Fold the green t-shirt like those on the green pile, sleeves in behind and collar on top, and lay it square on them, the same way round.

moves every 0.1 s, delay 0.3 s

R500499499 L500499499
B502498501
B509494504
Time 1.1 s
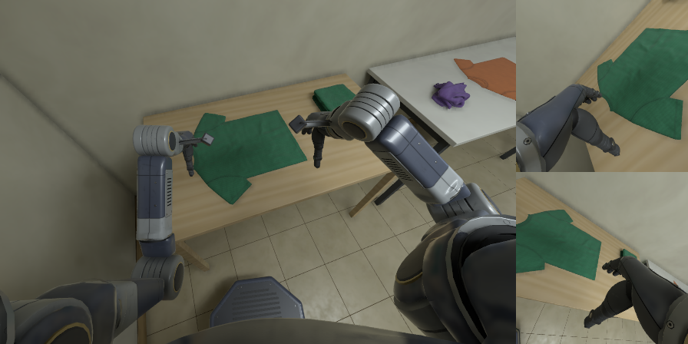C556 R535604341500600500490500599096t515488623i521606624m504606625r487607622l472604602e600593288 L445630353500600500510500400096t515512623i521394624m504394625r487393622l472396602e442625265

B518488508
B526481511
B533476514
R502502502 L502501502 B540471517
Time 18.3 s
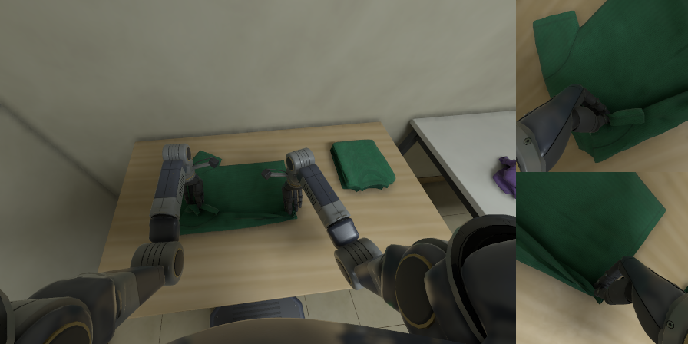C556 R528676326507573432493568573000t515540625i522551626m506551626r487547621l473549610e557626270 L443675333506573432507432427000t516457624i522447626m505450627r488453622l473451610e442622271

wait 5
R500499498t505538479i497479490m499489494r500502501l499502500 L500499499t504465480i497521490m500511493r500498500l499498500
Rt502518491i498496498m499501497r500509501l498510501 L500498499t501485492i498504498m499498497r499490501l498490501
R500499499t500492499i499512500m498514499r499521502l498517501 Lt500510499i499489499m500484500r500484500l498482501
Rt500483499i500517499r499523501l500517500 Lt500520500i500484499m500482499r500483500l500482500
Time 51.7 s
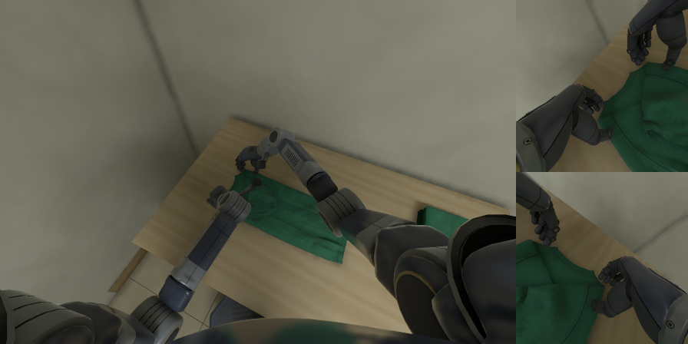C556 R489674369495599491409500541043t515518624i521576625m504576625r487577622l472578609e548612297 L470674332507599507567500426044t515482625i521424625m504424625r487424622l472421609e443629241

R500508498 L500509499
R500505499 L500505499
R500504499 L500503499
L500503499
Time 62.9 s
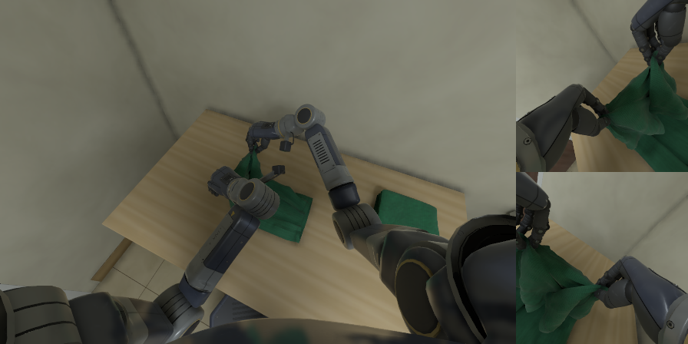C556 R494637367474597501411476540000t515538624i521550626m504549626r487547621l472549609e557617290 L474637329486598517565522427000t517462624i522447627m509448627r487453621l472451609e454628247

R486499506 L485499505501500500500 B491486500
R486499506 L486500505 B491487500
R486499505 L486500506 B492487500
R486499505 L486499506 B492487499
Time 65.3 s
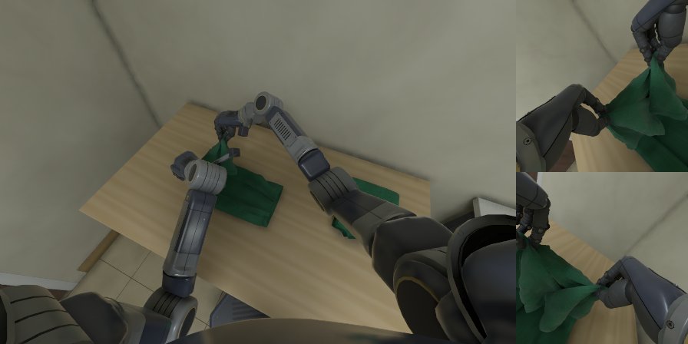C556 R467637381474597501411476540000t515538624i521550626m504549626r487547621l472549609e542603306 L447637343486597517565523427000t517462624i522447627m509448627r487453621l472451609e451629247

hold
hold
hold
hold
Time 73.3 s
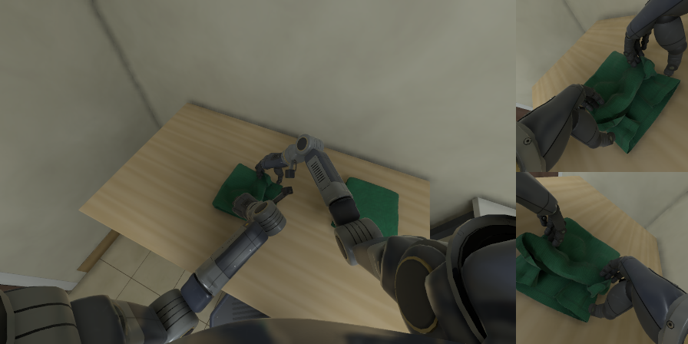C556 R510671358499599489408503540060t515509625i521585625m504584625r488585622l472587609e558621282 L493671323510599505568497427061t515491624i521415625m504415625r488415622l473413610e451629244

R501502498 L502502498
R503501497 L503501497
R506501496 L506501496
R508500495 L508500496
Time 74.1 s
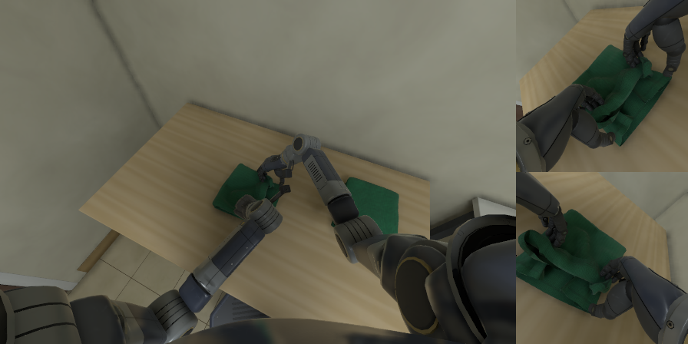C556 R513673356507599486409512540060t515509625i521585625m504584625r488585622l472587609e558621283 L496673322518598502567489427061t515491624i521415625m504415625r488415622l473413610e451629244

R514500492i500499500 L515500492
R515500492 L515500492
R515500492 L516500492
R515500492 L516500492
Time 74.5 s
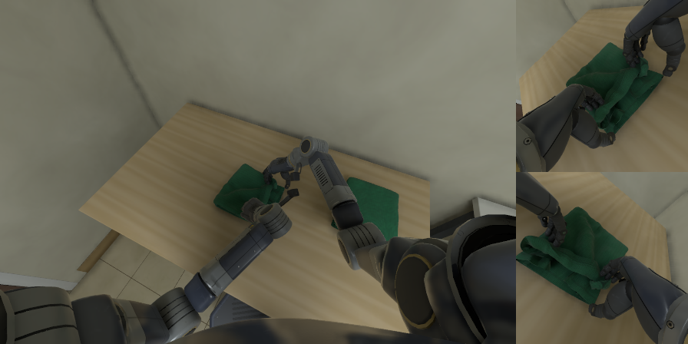C556 R519673353506599486409512540061t515509625i521585625m504584625r488585622l472587609e559622279 L502673319518598502567489427061t515491624i521415625m504415625r488415622l473413610e452629245

R515501492 L515500492
R514500492 L514500492
R513500493 L514500493
R513500493 L513500493
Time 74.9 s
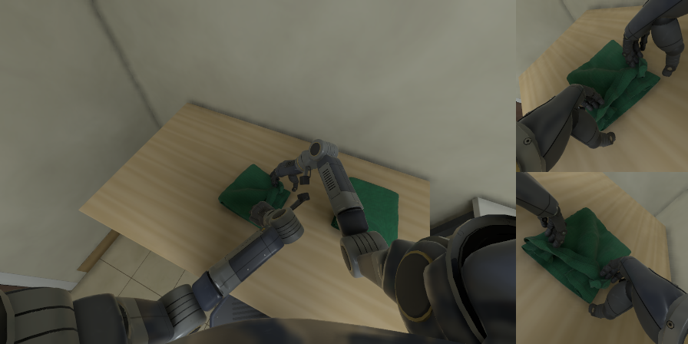C556 R527674349507599486409512540061t515509625i521585625m504584625r488585622l472587609e560624274 L510674315518598502567489427061t515491624i521415625m504415625r488415622l473413610e456628247

R511500494 L511500493
R510500495 L510500494
R508499495i501499500 L507500496
R505499496 L505499497
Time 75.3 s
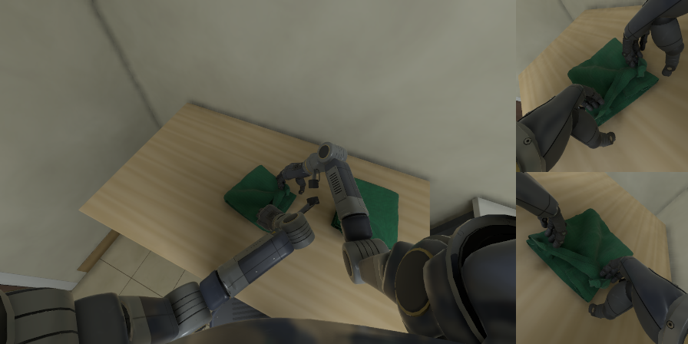C556 R532674347506599486409512540061t515509625i521585625m504584625r488585622l472587609e561625271 L515674313518598502567489427061t515491624i521415625m504415625r488415622l473413610e459627248

R504497497500500501500 L504496497501500501500
R503493498501500502500 L503493496501500502500
R503488499502500503500 L502488496501500503500
R503484499502499504500i499499500 L502485495502500504500
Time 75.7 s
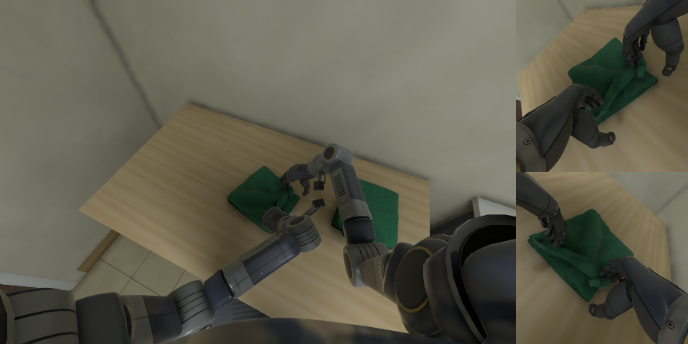C556 R535674345506599486409512540060t515509625i522585625m504584625r488585622l472587609e561625270 L518674311518598502567489427061t515491624i521415625m504415625r488415622l473413610e461627249

R503483499502500505500i499500500 L501483495503500505500
R503484500502500505500 L501483496502500505500e508498499
R502487500502500503500 L500487497501500504500
R501490500501500502500 L500492498501500502500
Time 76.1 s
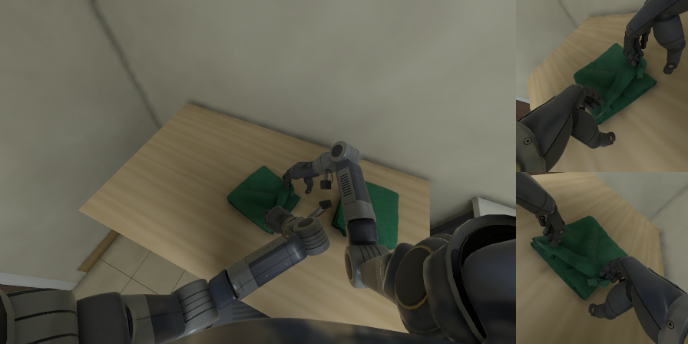C556 R537667345500599489408504540060t515509625i521584625m504584625r488585622l472587609e561626268 L519667310511599505568496427061t515491624i521415625m504415625r488415622l473413610e463626250

L500495499
hold
hold
hold
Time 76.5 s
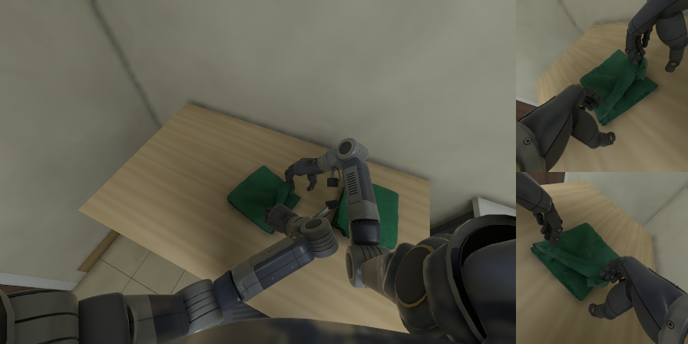C556 R538663346496599491408500540060t515509625i521584625m504584625r488585622l472587609e561626268 L520663309508599507568500427061t515491624i521415625m504415625r488415622l473413610e465625249

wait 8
Ri500509500m500491500r500511500
Ri500503501m500488500r500514499
Ri500502501m500488500r500513499
Ri500501501r500509500
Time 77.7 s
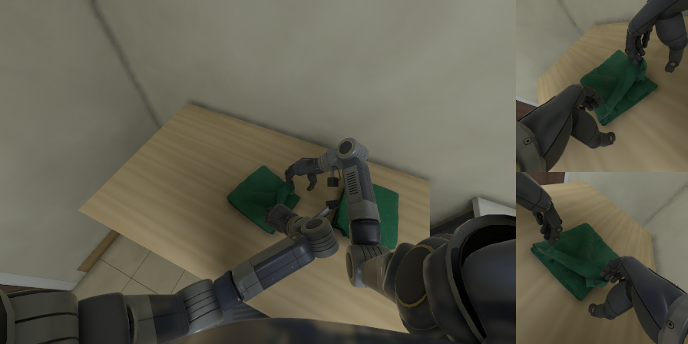C556 R538663346496599490408500540060t515509625i521584625m504584625r488585622l472587609e562626269 L520663309508599507568500427061t515491624i521415625m504415625r488415622l473413610e465625249

Rr500506500
Ri500504500r500505500
Ri500504500
Ri500504500
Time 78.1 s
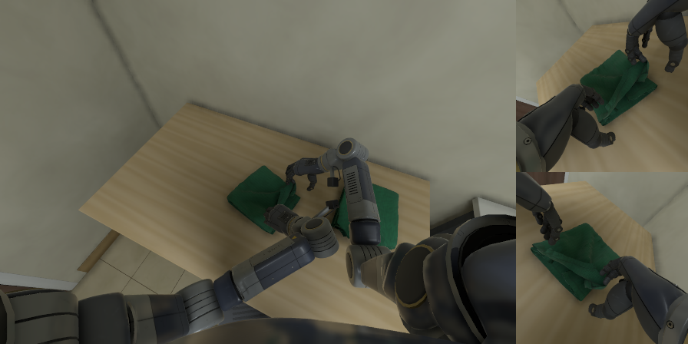C556 R538663346496599490408500540056t515509624i521589627m504571625r487601621l472587609e562626269 L520663309508599507568500427061t515491624i521415625m504415625r488415622l473413610e465625249

Ri500504500
Ri500504500
Ri500504500
Ri500505499
Ri500505499
Rt500494500i500494500m500518500r500489501l501503499
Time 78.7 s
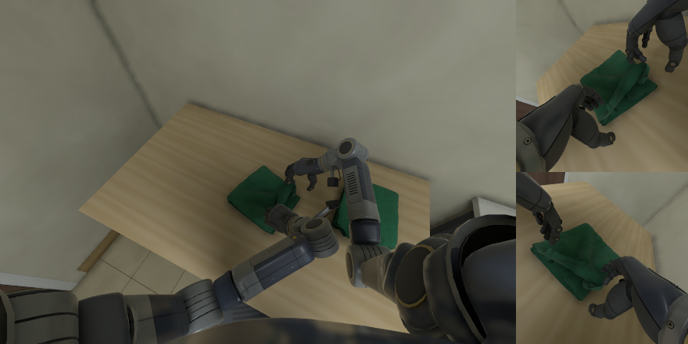C556 R538663346496599490408500540061t515509624i521598626m504571625r487604621l472587609e562626269 L520663309508599507568500427061t515491624i521415625m504415625r488415622l473413610e465625249

R499497499t500486500i500498500m500524501r500495500l501510497 L497500500500502501500
R499494499500501500500t500479498i500506498m500531500r500504500l500513495 L494500502500503501500
R498492498t500484498m500521499r500508500l500512495 L491499505500505500500
R497491498500501499500r500507500l499509496 L488499508500508500500
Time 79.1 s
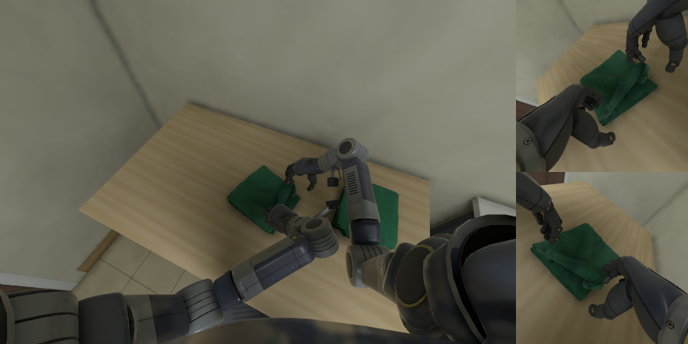C556 R538663346496599490408500540067t515507625i521597626m504579626r487599622l473589609e562626269 L520663309508599507568500426061t515491624i521415625m504415625r488415622l473413610e465625249

R496492498500502498500 L484500511500510501500
R496494499500503499500 L482500512500511501500
R495497498499503499500m500501500 L481500513499511501500
R493499498499503498500 L481500514499512501500
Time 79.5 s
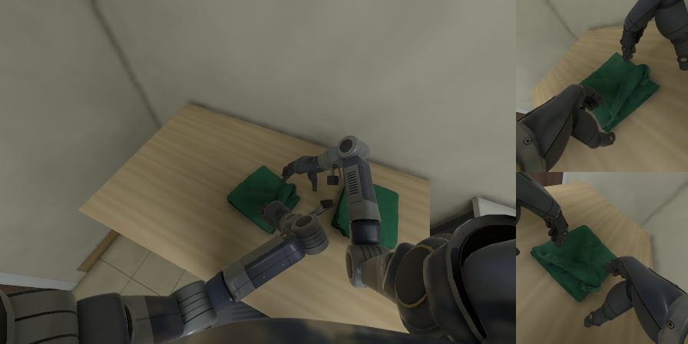C556 R537660346497599490409501541096t515488623i521606624m504605625r487606622l472603603e561626269 L515663312507600505560500420061t515491624i521415625m504415625r488415622l473413610e462626249

R490499497499505498500 L481499514500512501500
R488499497499506498500 L481499513500512501500
R486500497499506497500 L482500511500511501500
R486500496499506498500 L485500510500510501500
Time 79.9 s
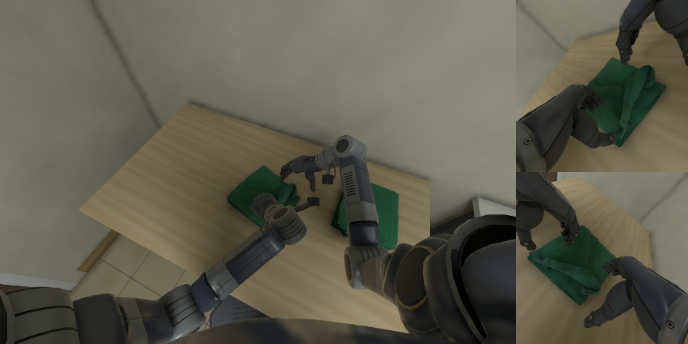C556 R535659345499599489411504546096t515488623i521606624m504606625r487607622l472603603e561626268 L507663319506600503544500410061t515491624i521415625m504415625r488415622l473413610e455628247

R487501496499506498500 L489500508500508500500
R489501497499506498500 L491500506501506500500
R491501497499504499500 L494502504501504500500
R493501498500503499500 L496504502500503500500
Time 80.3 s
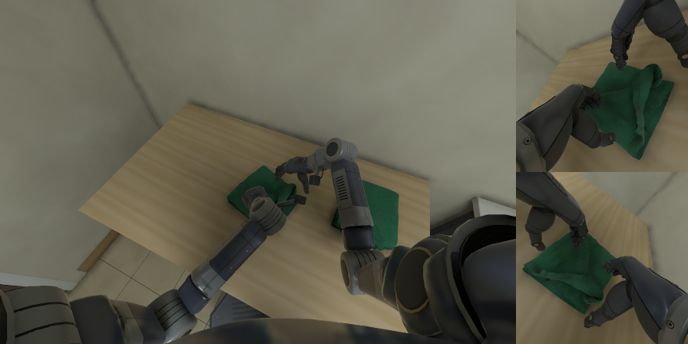C556 R529659344501599487416507554096t515488623i521606624m504606625r487607622l472603603e559627266 L501664324505600501529500404061t515491624i521415625m504415625r488415622l473413610e450629244

R496502498500502499500 L496507502500503500500
R498505498 L496510502500503500500
R499508498 L497512501500502500500
R499510499500501500500 L498513501500502500500
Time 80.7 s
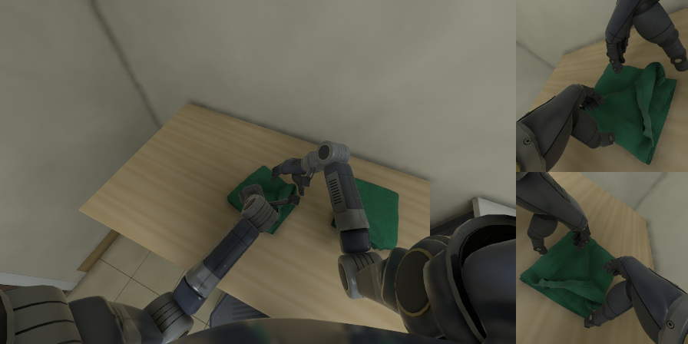C556 R526660343502599486420510559096t515488623i521606624m504606625r487607622l472603603e557627264 L498666327505600501522500402061t515491624i521415625m504415625r488415622l473413610e448629243

R499511499 L498514501500502500500
R499512498 L497513500500502500500
R499511499 L497512500
R500510499 L498510500501501500500
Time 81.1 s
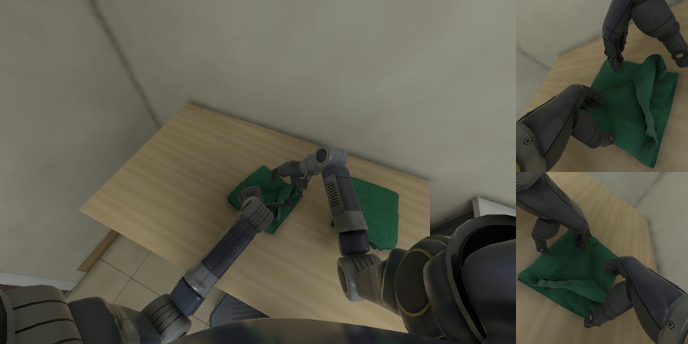C556 R525664343502599486421510560096t515488623i521606624m504606625r487607622l472603603e557627263 L497671327505600501519500402061t515491624i521415625m504415625r488415622l473413610e447629242

R500507499 L499507500
R500504499 L500504500500501500500
R499502499 L500501500
hold
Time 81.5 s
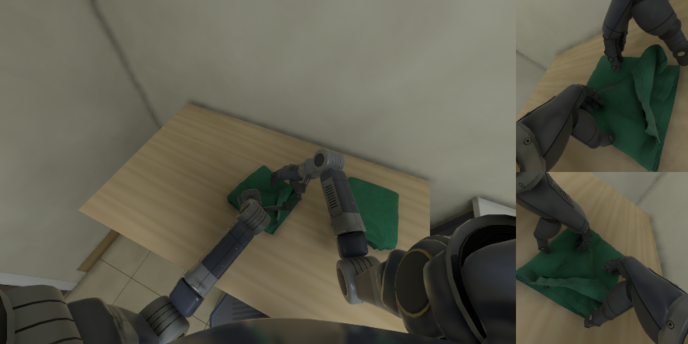C556 R525669343502599486421510560096t515488623i521606624m504606625r487607622l472603603e556628262 L496676328505600501517500401061t515491624i521415625m504415625r488415622l473413610e447629241

hold
hold
hold
R500499499 L500500499
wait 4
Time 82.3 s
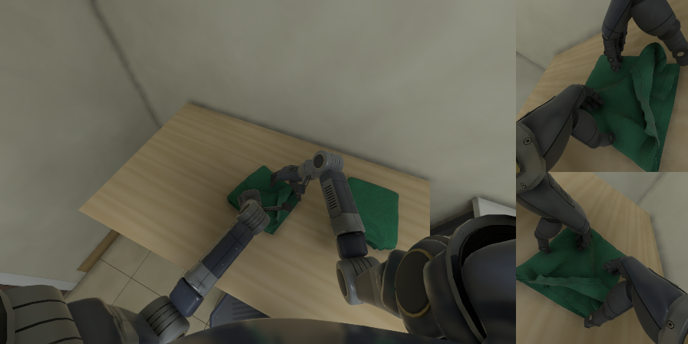C556 R525670343502599486421510560096t515488623i521606624m504606625r487607622l472603603e556628262 L497677328505600501516500401061t515491624i521415625m504415625r488415622l473413610e447629241

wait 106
L500500499
L500501499
R500500499 L500503499
L500503499
L500503499
R501500498500501499500 Lt500499500
R502500498
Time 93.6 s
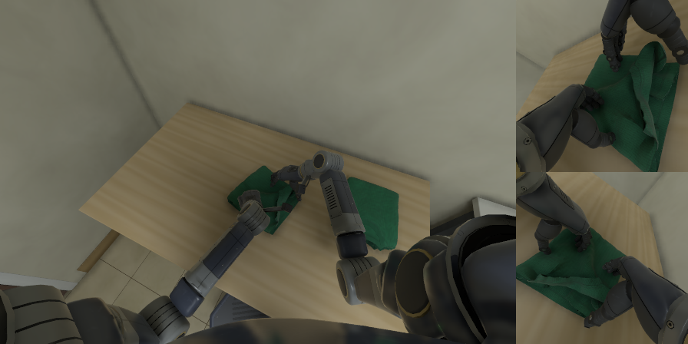C556 R525670343502599486421510560096t515488623i521606624m504606625r487607622l472603603e556628262 L497678328505600501516500401061t515491624i521415625m504415625r488415622l473413610e447629241

R502500497499500499500 Lm501500501
R504500496
R505500496499500499500 Lt500499501
R507499494499500498500
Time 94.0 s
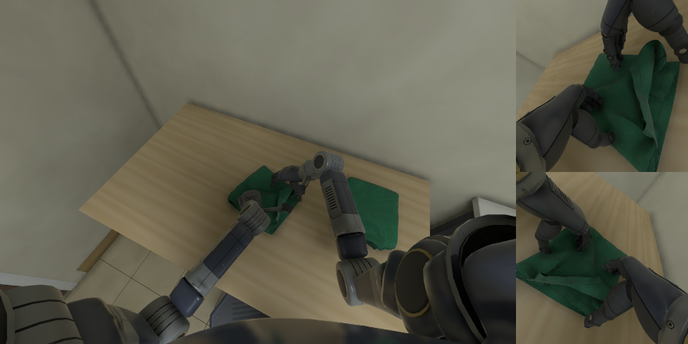C556 R526670343503599485421511561096t515488623i521606624m504606625r487607622l472603603e556628262 L497678328505600501516500401061t515491624i521415625m504416625r488415622l473413610e447629241

R508499493499500498500
R509500493499500498500
R509500492498500498500
R510500492
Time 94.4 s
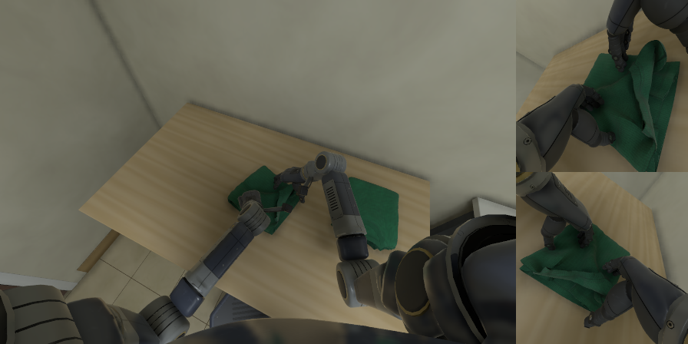C556 R529670341505599484421514560096t515488623i521606624m504606625r487607622l472603603e556628261 L497678328505600501516500401060t515491625i521415625m504416626r488415622l473413610e447629241

R511500492499500499500
R510499491499500498500 Lt500499500i500503501m500501500r500507500l500506500
R510499492499500498500 Lt500494499i500505500m500503499l500507500
R510500492 Lt501489499i500507500m500504499
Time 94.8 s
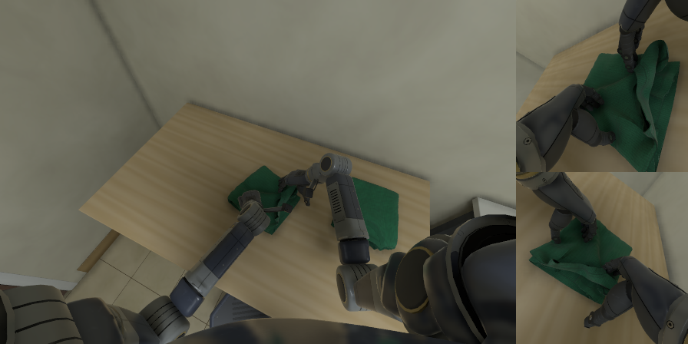C556 R533671338507598482422517560096t515488623i521606624m504606625r487607622l472603603e555628259 L497678328505600501516500401060t515491625i521415625m504416626r488415622l473413610e447629241

R509500492499500499500 Li500506500r500503500l500503499
R509500492 Li500505500m500505500r500505500l500504500
R509500493499500499500 Lt500498500i500504500m500505500r500506500l500505500
R509500493 Lm500505500r500506500l500505500
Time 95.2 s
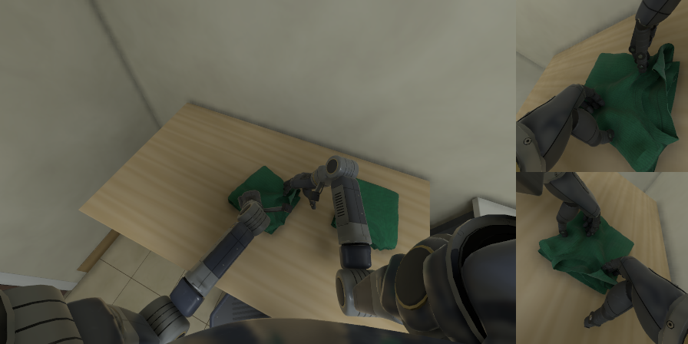C556 R538671334509598480422519560096t515488623i521606624m504607625r487607622l472603603e554629256 L497678328505600501516500401050t516484624i521421625m504418625r488421622l473420610e447629241

R509501492500499499500 Lt499500500i500502500m500504500r500505500l500505500
R509501492 Lr500504500
R509500492 Ll500503500
R509500492499500499500 Li500501500m500502500r500502500
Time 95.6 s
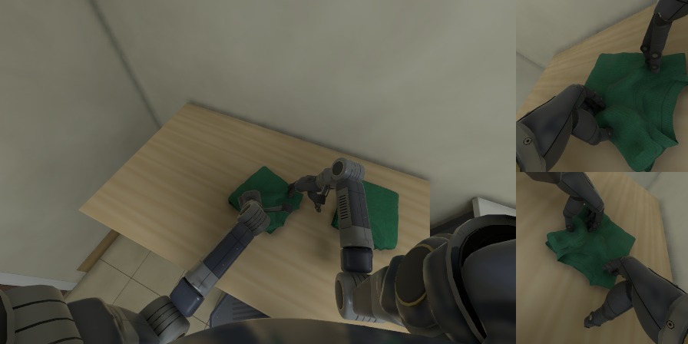C556 R542671331510597479422520560096t515488623i521606624m504607625r487607622l472603603e553629254 L497678328505600501516500401042t516481624i521425625m504423625r488427622l473425609e447629241

R509500492 Lr500502500
R508500493 Ll500501500
R508500493 Li500501500l500501500
R508499494
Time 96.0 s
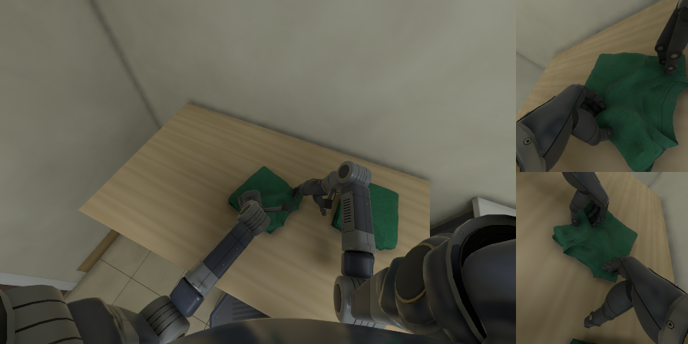C556 R546671328511597479422522559096t515488623i521606624m504607625r487607622l472603603e552629252 L497678328505600501516500401041t515481624i521426625m504425625r488430622l472429609e447629241

R508499494 Lr500501500l500501500
R508499493
R507498493
R507498494 Lm500501500
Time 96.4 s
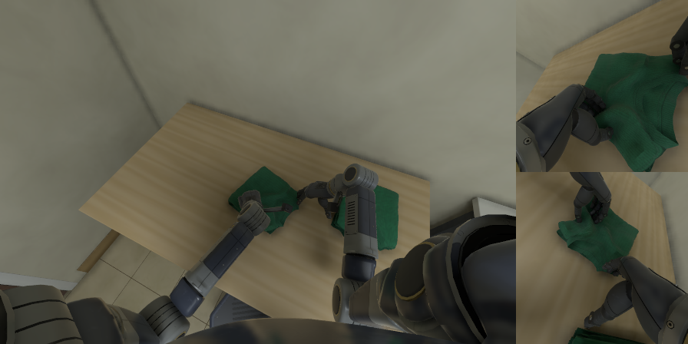C556 R550671325511597479422522559096t515488623i521606624m504607625r487607622l472603603e551629250 L497678328505600501516500401040t515481624i521427625m504426625r488431622l472430609e447629241

R507498495
R505497496
R504497496 Li500501500
R503494497501500500500 Lr499501499
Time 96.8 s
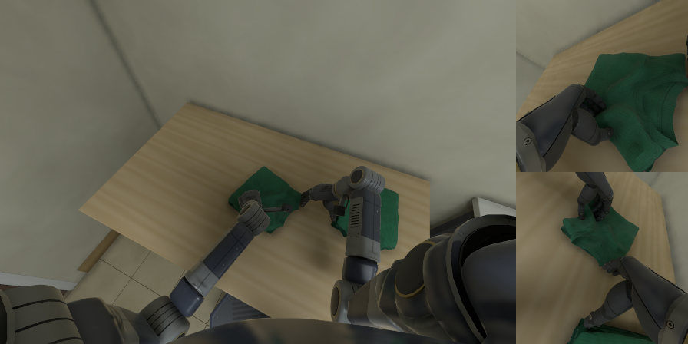C556 R553671323511597479422522559096t515488623i521606624m504607625r487607622l472603603e550629249 L497678328505600501516500401040t515481624i521427625m504426625r488431622l472430609e447629241

R502491498501500501500
R501488498501500502500
R501486498501500502500 Lr500501500l500501500
R501488499501500501500
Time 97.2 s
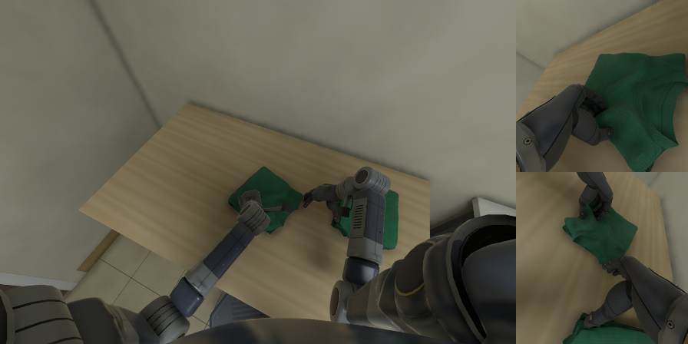C556 R555669322511597480422521559096t515488623i521606624m504607625r487607622l472603603e549629249 L497678328505600501516500401039t515481624i521428625m504427625r488432622l472430609e447629241

R501491499501500501500
hold
R499498499
hold
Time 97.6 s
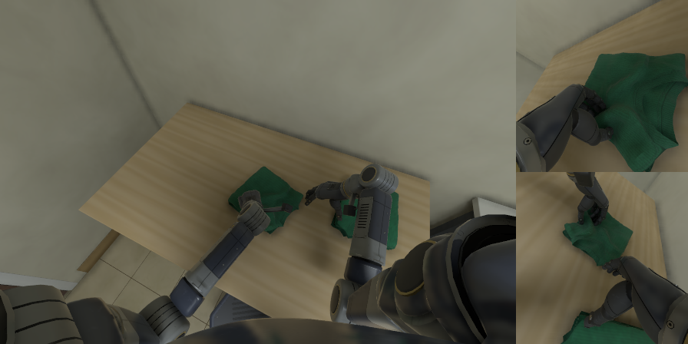C556 R556664321509598481422518559096t515488623i521606624m504607625r487607622l472603603e550629249 L497678328505600501516500401039t515481624i521428625m504427625r487433621l472431609e447629241

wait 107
Rt500511501i500490501m500495500r500495500l500496502 Ll500499500
R499498500t500517501i500483501m500488500r500488500l500490505 Lt500503500i500496500m500497501r500495501l500495501
R498498502t500516501i500485501m500488500l500490505 Lt500508500i500490500m500491501r500487501l500486501
R497497503501500501500t500507500i500494500m500488500r500489500l500495502 Lt500511500i500487500m500487500r501487501l500483500
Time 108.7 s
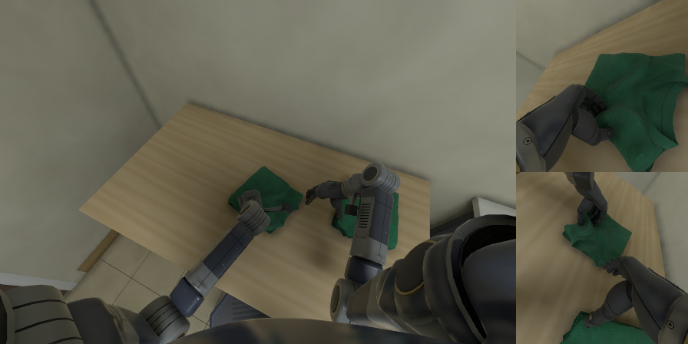C556 R556663321508598481422518559096t515488623i521606624m504607625r487606622l472603603e550629249 L497678328505600501516500401039t515481624i521428625m504427625r487433621l472431609e447629241

R497497503t500503500i500498500m500499500r500491500l500496502 Lt500510500m500488500r500486500l501488499
R497497503501501501500t500513500i500493500m500498500r500493500l500497501 Lt500508500i500494500m500491500r500486499l501494499
R495497504501500501500t500502500i500497500m500497500r500498500l500497501 L499499499t500506500m500494500r500488498l500497499
R495497505501500501500m500495500r500499500 L499498499r500491498
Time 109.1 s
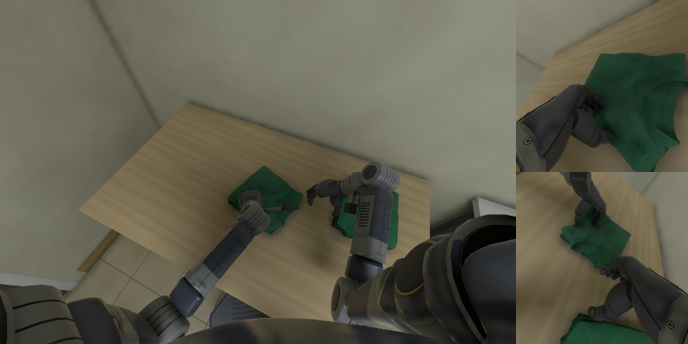C556 R555662323507598482421517560071t515505624i521590625m504592625r487591622l472592608e551629250 L497678328505600501516500401060t515490624i521416625m504416625r488419623l472414610e447629241

R495497505501500502500m500495500r500499500 L500496499r500498499
R495497505t500498500l500503499 L500492499500499500500t500501500m499499500r500503501l500499500
R495498505501500501500m500498500 L501487498t500494500i500502500m500501500r500509501l500504500
R494498505502500501500 L501484498500499499500t500485500i500506500m500504500r500509501
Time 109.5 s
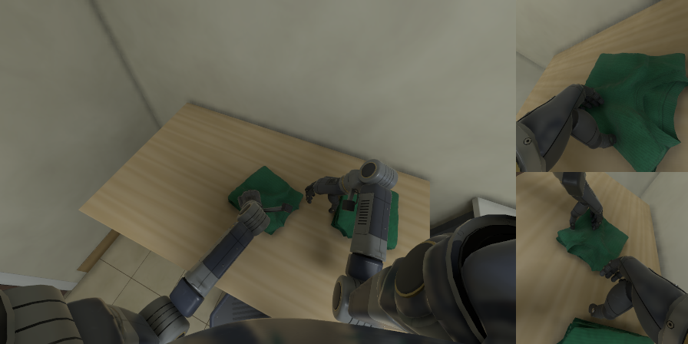C556 R553661325505598483421515560065t515508624i521586625m504589625r487588622l473587610e551629251 L497678328505600501516500401068t515495624i521414625m504410625r488408621l472412609e446629241

R494499506502500502500 L501483497500498499500t501477499i500511500m500506500
R493499506 L501483496500497500500t500502500i500498500m500502500r500498500l500496500
R491500508501500501500 L502485496500498500500l500496500
R490500509502500502500 L503488496501498499500
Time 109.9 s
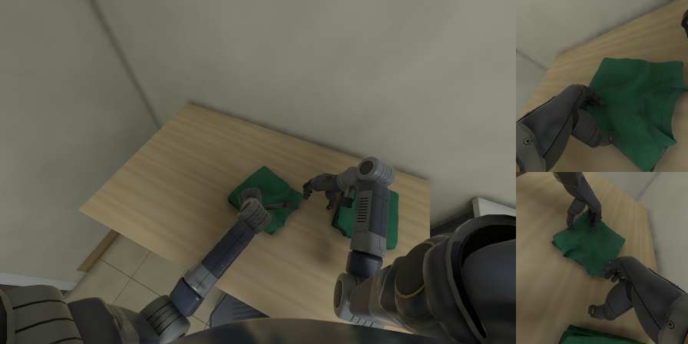C556 R551661328503599485421512560065t515507624i521586625m504587625r487587622l473589609e552629252 L497672328505600501518500402057t515487624i521417625m504412625r488416622l472415609e447629242

R488500509502500502500 L504491495501497499500l500499500
R487500510502500502500 L505493493500496500500t500502500
R487500510502500502500 L507495490500494499500
R487501511502500502500 L509495488500493499500
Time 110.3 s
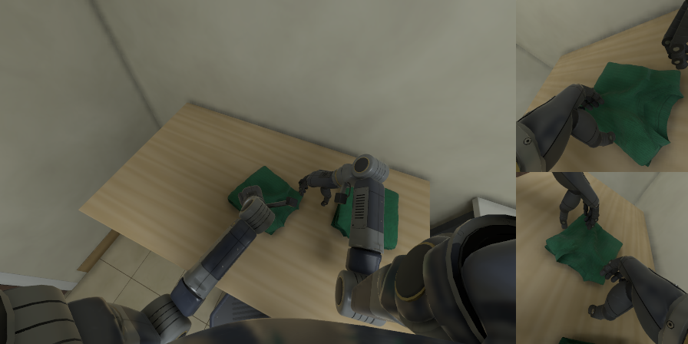C556 R547661332501599487421509560065t515507624i521587625m504587625r487587622l473589609e553629254 L498666326506600502522500402063t515491624i521414625m504413625r488413622l472412609e447629242

R487501511502500502500 L511495486500493499500
R487500510501500502500 L512496485500492499500
R488500509501501502500e506499505 L512497485501492499500
R489500508502500502500 L512497486501492499500
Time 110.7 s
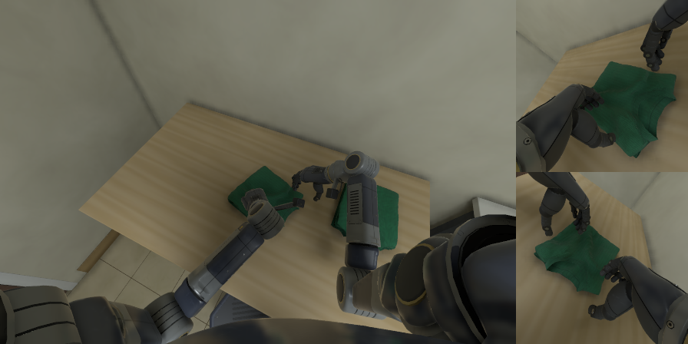C556 R541661337498599489420505560065t515507624i521587625m504587625r487587622l473589609e555629256 L502664322507600502531500405064t515493624i521414625m504413625r488413622l472411609e448629243

R491500506 L511497487500493499500
R492500505501500501500 L509497488500494499500
R494500504 L506498491500496499500
R496500502 L504499494500497500500
